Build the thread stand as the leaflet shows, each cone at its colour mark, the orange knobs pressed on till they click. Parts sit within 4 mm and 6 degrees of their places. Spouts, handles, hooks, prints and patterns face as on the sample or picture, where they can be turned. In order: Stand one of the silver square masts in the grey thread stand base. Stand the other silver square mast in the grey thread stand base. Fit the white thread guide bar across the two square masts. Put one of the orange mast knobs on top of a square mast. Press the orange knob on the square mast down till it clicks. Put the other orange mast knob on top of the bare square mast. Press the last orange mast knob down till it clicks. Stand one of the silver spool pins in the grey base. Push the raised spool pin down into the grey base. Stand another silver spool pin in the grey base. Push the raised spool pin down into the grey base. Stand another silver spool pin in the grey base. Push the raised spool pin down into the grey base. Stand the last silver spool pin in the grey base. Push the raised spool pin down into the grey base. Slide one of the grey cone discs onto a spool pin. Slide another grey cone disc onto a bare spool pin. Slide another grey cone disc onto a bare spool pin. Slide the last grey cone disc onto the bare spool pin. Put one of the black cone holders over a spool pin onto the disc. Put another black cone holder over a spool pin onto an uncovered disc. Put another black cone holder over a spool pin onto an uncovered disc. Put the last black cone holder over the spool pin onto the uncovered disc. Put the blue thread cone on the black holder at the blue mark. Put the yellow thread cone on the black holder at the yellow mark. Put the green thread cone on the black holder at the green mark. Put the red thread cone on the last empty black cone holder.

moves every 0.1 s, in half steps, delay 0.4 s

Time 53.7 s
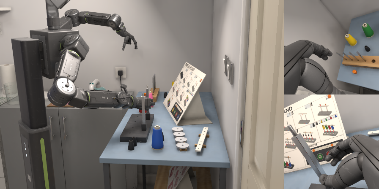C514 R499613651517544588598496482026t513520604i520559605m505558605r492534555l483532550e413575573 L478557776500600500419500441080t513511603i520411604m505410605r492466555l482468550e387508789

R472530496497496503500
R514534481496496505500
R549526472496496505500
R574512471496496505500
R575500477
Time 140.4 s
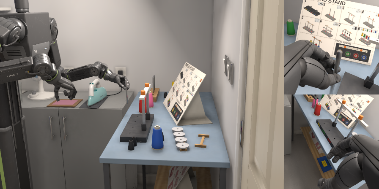C514 R415585583482594529585500553040t512513605i520565606m505566605r492534555l482533550e332551542 L475602690545564438418503443002t513468604i520454606m505453605r492467550l482468545e367589734

hold
L500500492500502500500
L500500479500504500500
L502502455500508500500
L507504431500512500500
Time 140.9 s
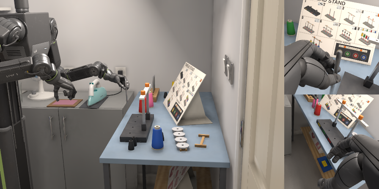C514 R414585583482594529585500553040t512513605i520565606m505566605r492534555l482533550e331551542 L474602690545564438418503443002t513468604i520454606m505453605r492467550l482468545e367589733

L512504404502522501500
L515500384502530501500
L512498373502536501500e570498474
L510498368502542501500
L508496367502546501500
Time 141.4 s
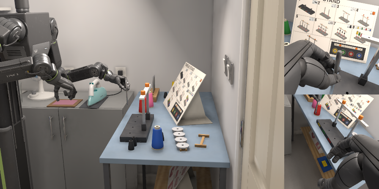C514 R414585583482594529585500553040t512513605i520565606m505566605r492534555l482533550e331551542 L475603682542564436415503448002t513468604i520454606m505453605r492467550l482468545e370591729

L510494366502548501500
L514492365502548501500
L519496364502548501500e614460471
L518504366502544501500e614454463
L518516374504540501500t501492498i499505498m500503499r500499499l500499499
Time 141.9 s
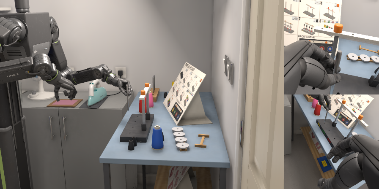C514 R414585583482594529585500553040t512513605i520565606m505566605r492534555l482533550e331551542 L477603655523566428404504472002t513468604i520454606m505453605r492467550l482468545e386589723

L514528390502532501500
L509534409502526501500
L505530435500516500500
L503524459500510500500m500504498r499499499l500499500
L501514480
